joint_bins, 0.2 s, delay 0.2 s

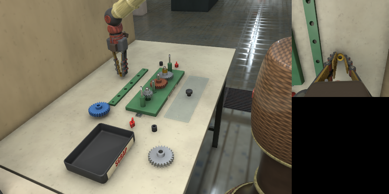R joints -2 73 11 38 0 57 -99, 850 30 33, 0 0 -100, 98 19 0, 23. Torso joints 351. Base. Camera 83 808 571, 52 -65 -55, -81 -58 -8

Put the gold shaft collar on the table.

128 129 127 127 128 129 128 123 128 128 128 128
